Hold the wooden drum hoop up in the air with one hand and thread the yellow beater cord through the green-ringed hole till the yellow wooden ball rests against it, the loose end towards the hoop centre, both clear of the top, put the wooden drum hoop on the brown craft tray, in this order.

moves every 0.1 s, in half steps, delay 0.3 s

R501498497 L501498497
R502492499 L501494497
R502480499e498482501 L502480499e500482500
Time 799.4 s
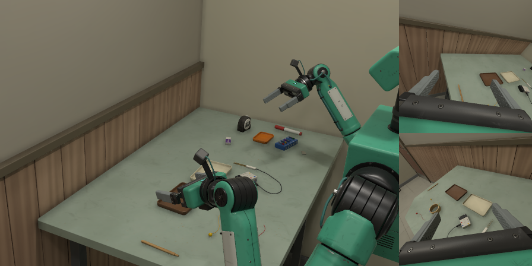C524 R574652671419547465465509593110e669694653 L491649510444536575577490563110e541710428

R502464499e499464498 L502464499e501466502
R503450496e498454501 L503450496e498454501
R503444496e497450506 L503446496e489450501
R501450497e497454504 L501450497e491452500
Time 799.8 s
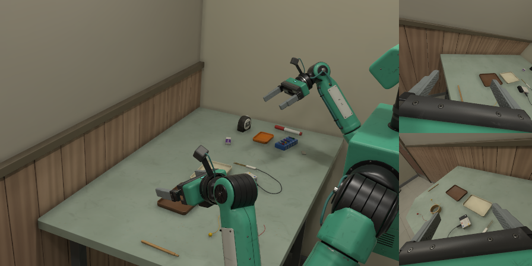C524 R574647672419547465465509593110e669690654 L491645510444536575577490563110e540706428

R500458500e498458501 L502458499e498458501
R502460499e499460498 L502460499e503462501
R503466498e500464496 L501468497e512466500
R503482496e502478495 L501482497e513480499
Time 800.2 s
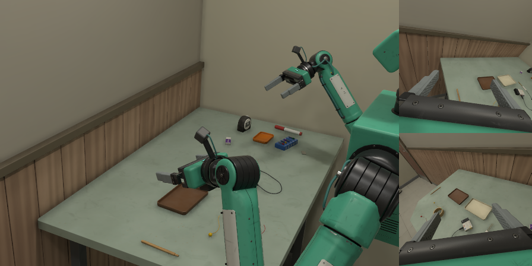C524 R574636672419547465465509593110e669680654 L491633510444536575577490563110e539695428

R501494497
hold
hold
hold
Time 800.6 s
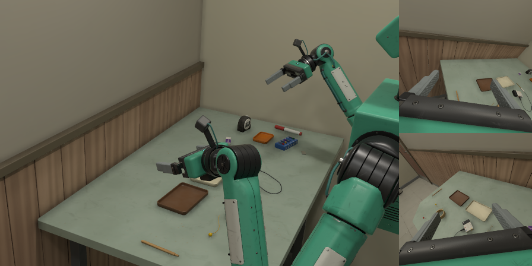C524 R574633671419547465465509593110e669675653 L491630510444536575577491563110e541691428

R502500495499502498500 L501500502
R500502491497504495496 L497506511498502501496
R497508486494506490500 L490514524495502498500
R492514482490510483493 L486522536494502497489
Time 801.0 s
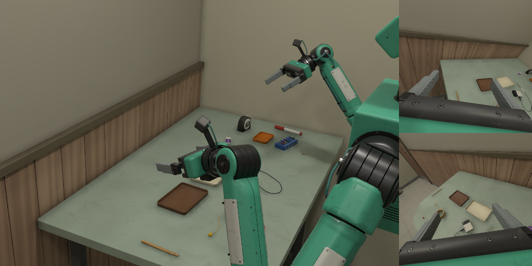C524 R574633671419548466466509594110e669675653 L491630511444536575577490563110e541691428

R488520475485516477500 L487532551492504498500
R487522468483520473492 L488538561492506498493
R487526464482522469500 L496542571489508497500
R487528459481526467492e491486512 L508546576488508495492
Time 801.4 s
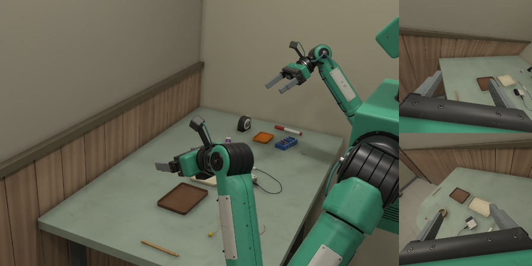C524 R572636668423555468475521595099e670673655 L488635519446540574579492561098e538690431

R485526460481528467500e484486511 L522546577486508496500
R485524460481528467492e478484514 L535546575486508496492e491512558
R486522462481530467500e474482515 L549542571489508497500
R487524459484532468492e469482515 L558542571489508497492
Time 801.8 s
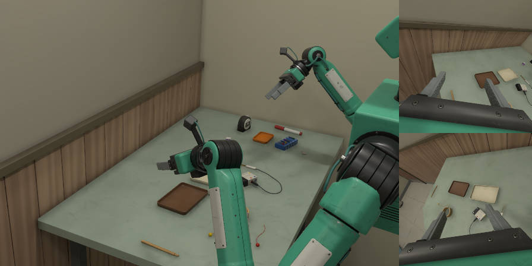C524 R567643659434570473504539592075e669670657 L490647537452550573582496557075e533691440

R486522458487532468500e480468522 L564540565488508495500
R484524459487534468492e481462524 L569540562488508495491
R485524460488536470500e479460523 L574540559488508495500
R487526461491536471493e469470518 L576542554486510496491
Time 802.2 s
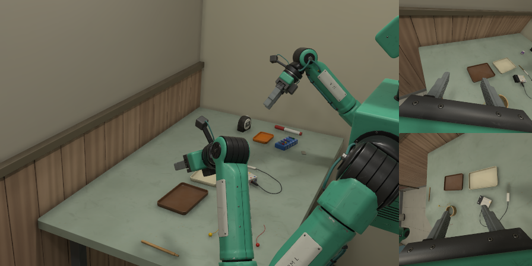C524 R564648651445581478532544584067e665665661 L501655551457556571585498553067e533694452

R487530459491538471500e465472515 L578544550485510494500
R484534459493538472492e465468515 L576546547487510493492e507506537
R485538460494538473500e462466514 L575550545488512495500e488494520
R487542459496540472492e460474511 L574556541488510495491e485492518
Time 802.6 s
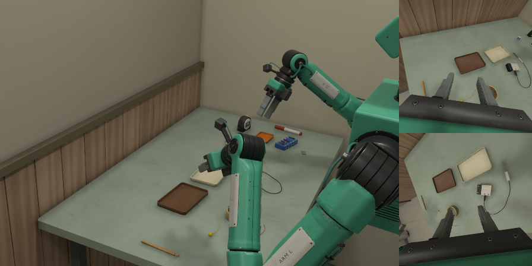C524 R560656642462591485566538564044e659657665 L519666565465565567589500547041e536698464

R487548459497540474500e452486504 L567562543488510495500e497498523
R485552460500538475500e452490500 L562564546490510494500e493494520
R487556464501538477500e453484501 L555568545490510494500e498498522
R487556464502538478500e453480501 L549572546490510494500e515508526
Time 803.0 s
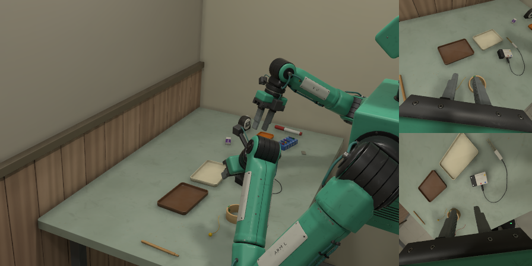C524 R557665635476597491586526543036e650652667 L533677574471571564591502540032e535697469

R488556466504536482500e454488496 L543570545490510494500
R490552469505532484497e456504490 L536564540493508495500
R493542474504524486497e460504490 L529554532494506497500
R494532481503518489500e470494496 L523542524496504497500
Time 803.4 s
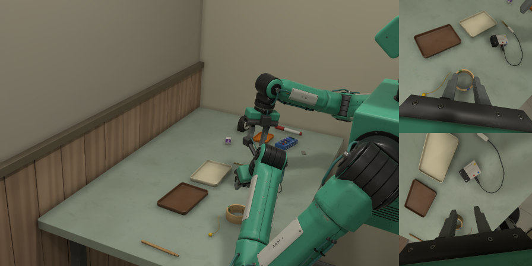C524 R554679627492600498599508514035e640648667 L545694586479578559594501533032e537698475

R497520486502514492500e477494497 L514524517499504498500
R499512489 L509514509499502498500
R499504494500504500500 L504504503
R501500497500502500500
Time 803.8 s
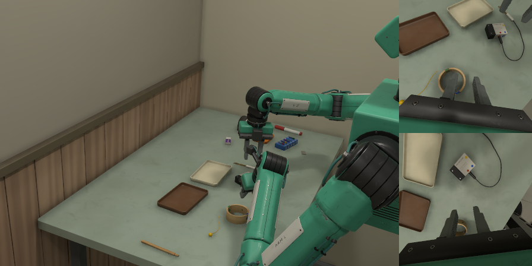C524 R553686624499600500600501502033e634648666 L549702591482580557595500530032e540700478

L502498499
hold
L501498497
hold
R502496495 L500496496
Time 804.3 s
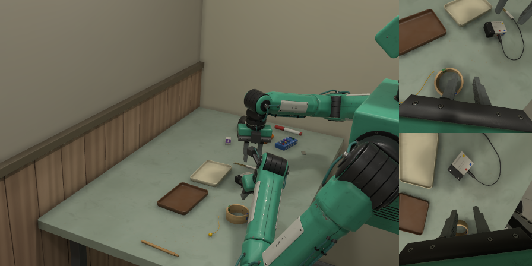C524 R552686623500600500600500500033e633649666 L549703591482580557595500530032e541700479

hold
hold
L501498497
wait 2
L501504497
L498510497498502501497
L496522497
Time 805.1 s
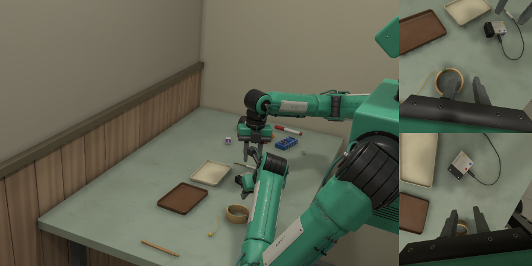C524 R552686623500600500600500500033e633649666 L549703591482580557595500530032e541700479

L496532497500500500494e497500486
L496540497e490496483
L496542497500500500496e484490484
L499538498e482488487
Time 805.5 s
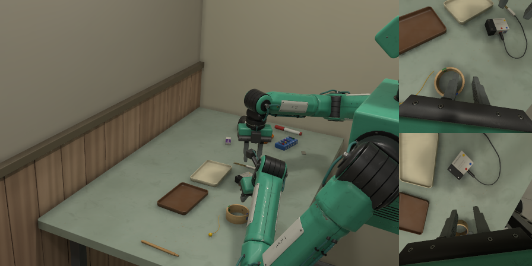C524 R552686623500600500600500500033e633649666 L548707591482580557596500530024e540700477

L501530497e482490489
L501520497e485492494
L501510497e489494497
L501504497
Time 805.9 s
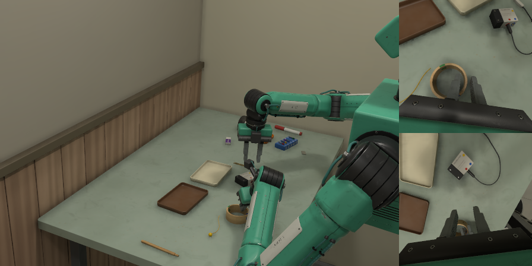C524 R552686623500600500600500500033e633649666 L548716591482580557596500530020e537698473

hold
hold
L501498497500500500480
hold
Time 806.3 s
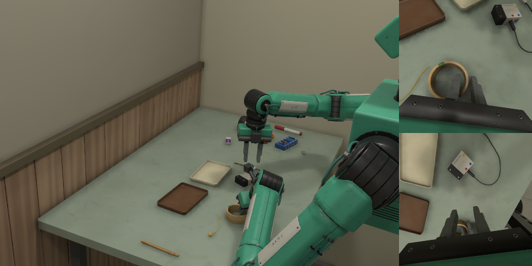C524 R552686623500600500600500500033e633649666 L548718591482580557596500530020e536698473

hold
hold
hold
hold
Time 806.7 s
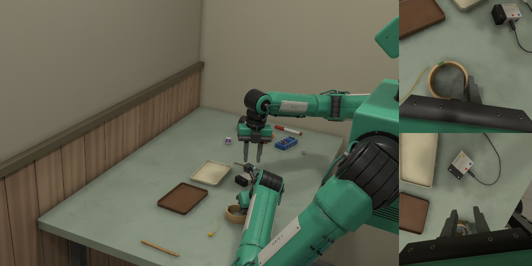C524 R552686623500600500600500500033e633649666 L548718591482581557596500530008e536698473

L502492499
L502484499
L499472498500504500500
L495460496500508500500
L491452491503518501500
L489446488504528503500
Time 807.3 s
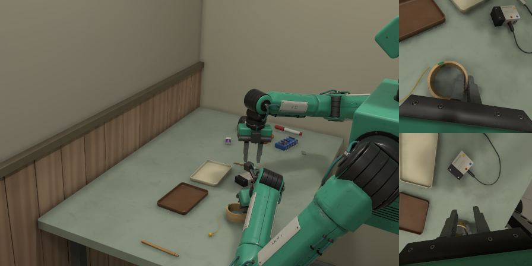C524 R552686623500600500600500500033e633649666 L548714591483581557596500528008e535697474

L481440486504540503500
L476442481506550503500
L471446477509558504500
L468446476513564507500
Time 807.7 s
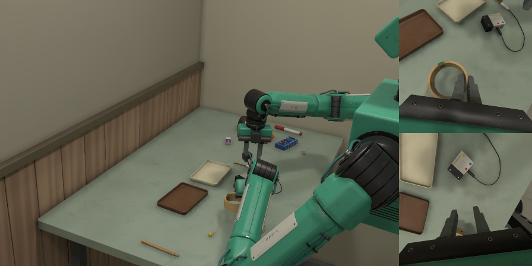C524 R552686623500600500600500500033e633649666 L545703589493579561600502509008e525690471

L468448475517564506500
L467450473522564506500
L467448473526564506500
R501498497 L467446473529562507500
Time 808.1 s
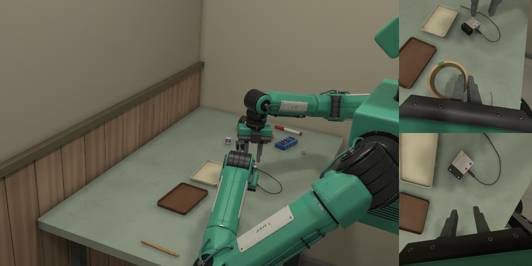C524 R552686623500600500600500500033e633649666 L538691584522573565591509459008e513676460

R498500492 L467446473532558508500
R494502485 L467448473535556506500
R484504472 L467448473538556506500
R477506458 L467448470542554506500
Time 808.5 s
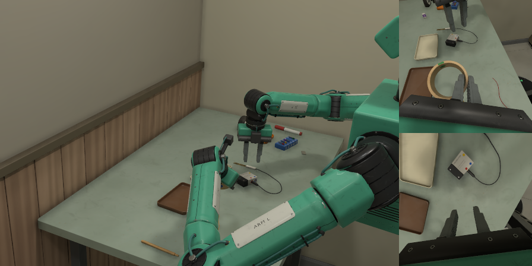C524 R552686622500600500600500500033e633649665 L531682579546562563567523429008e508668453

R465508442e440490483 L467446470546552504500
R456512429500500500497e427486476 L467448470548548503500
R451516420 L467448470549544502500
R450524414 L467448470553542500500
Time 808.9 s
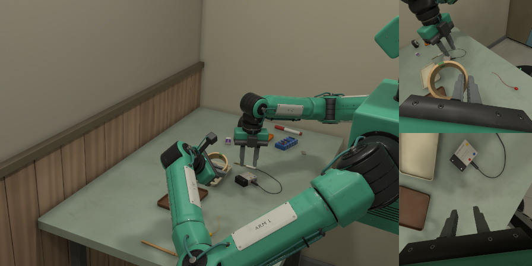C524 R545688612500600500600500500033e624649662 L522669572571543556531553421008e508668454

R450536415 L467446470556540498500
R454546422 L467446470556538498500
R458552434 L469450474554532498500
R466554443 L473454476550528495500
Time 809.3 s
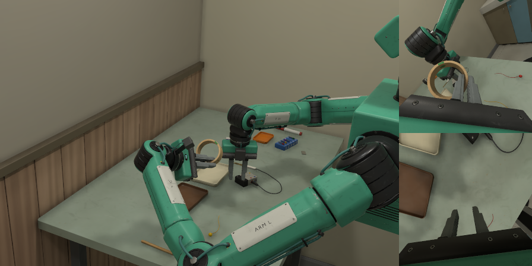C524 R535694596501600500600499500030e607652653 L515659566585524546511578438008e509670460

R475550455 L479462479541522495500
R481542467 L484470484532516496500
R489526481 L491478489521512497500
R496516489 L496486493513508499500
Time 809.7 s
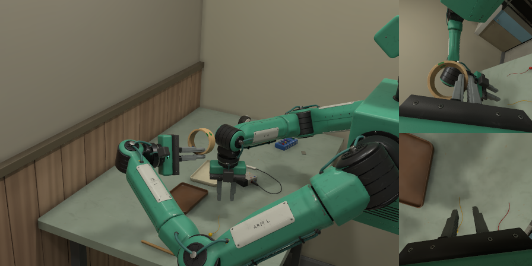C524 R527706583501600500600499500030e598659642 L508650560594506533505595470008e509671469

R500506496
hold
R502498499 L503498501
hold
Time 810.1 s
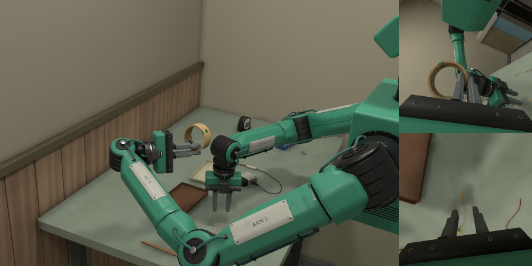C524 R525710580500600500600500500030e596661639 L506647559596501527505598481008e509671473

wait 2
R504498503 L505498502
L506498503
hold
R503498501
hold
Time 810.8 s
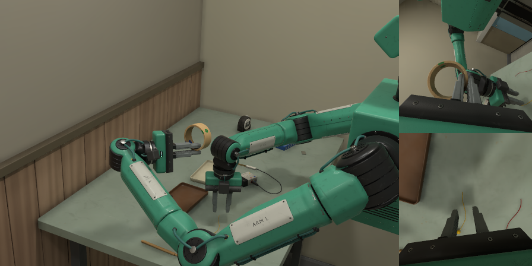C524 R525710580500600500600500500030e597661640 L506647559596501528505598480008e509671473

hold
R500504500
R498510501500498500486
R497520499
R496526500501498502494
R496528500
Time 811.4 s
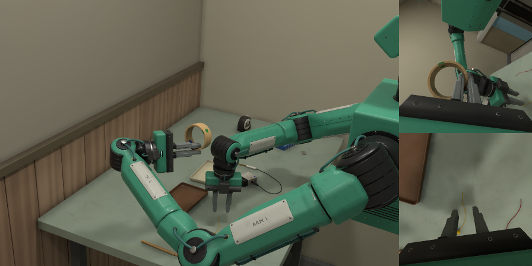C524 R525711580500600500600500501029e597661639 L506647559596501528504598480008e509671473

R497526499
R502518499
R502510499500500500500
hold
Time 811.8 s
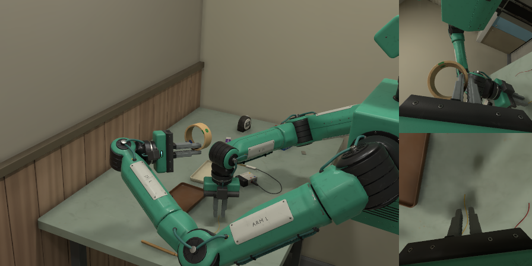C524 R524717580500600500600500502014e597663638 L506647559596501528504598480008e509671473

hold
hold
R503500501
R503504501
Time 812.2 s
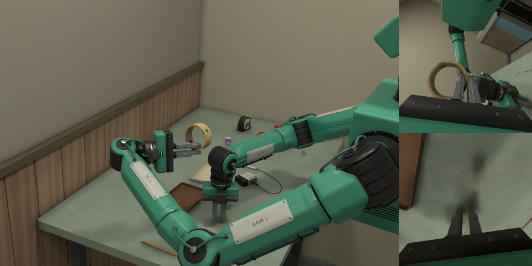C524 R524719580500600500600500502014e597664637 L506647559596501528504598480008e509671473

R503506501
R502506499
R502506499
R503506501
R503498501
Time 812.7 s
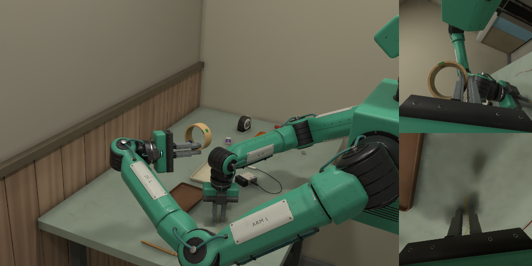C524 R524720580500600500600500502014e597664637 L506647559596501528504598480008e509671473

hold
hold
hold
hold
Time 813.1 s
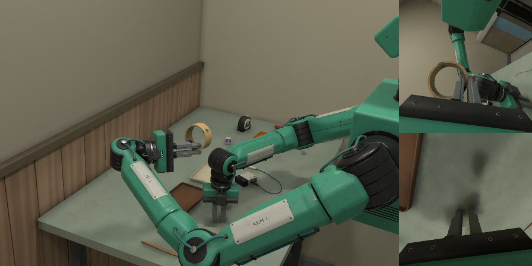C524 R524721580500600500600500502014e597664637 L506647559596501528504598480008e509671473

hold
R502498499500500500486
hold
hold
hold
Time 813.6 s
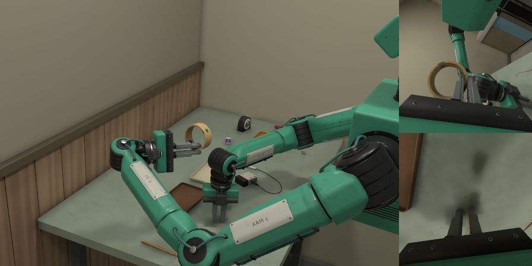C524 R524721580500600500600500502001e597664637 L506647559596501528504598480008e509671473

R503500501
hold
R503502501
hold
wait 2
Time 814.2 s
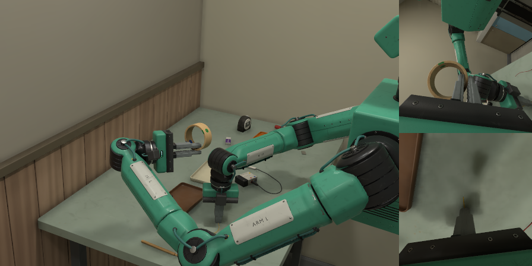C524 R524721580500600500600500502000e597664637 L506647559596501528504598480008e509671473

R503498501
R503496501500500500514
hold
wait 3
R502502499
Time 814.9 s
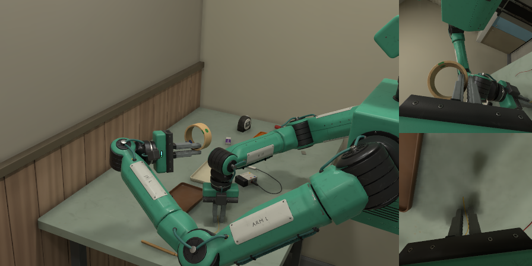C524 R524721580500600500600500502014e597664637 L506647559596501528505598480008e509671473

R500506500
R502506499
hold
hold
R502504499500500500486
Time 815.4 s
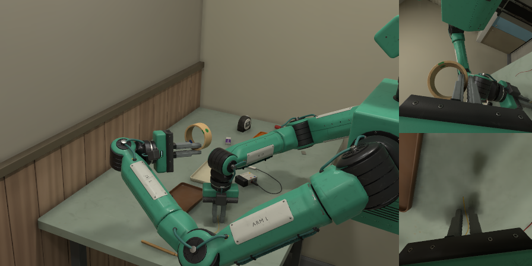C524 R524721580500600500600500502014e597664637 L507647559596501528504598480008e509671473

hold
R503502501
R503504501
hold
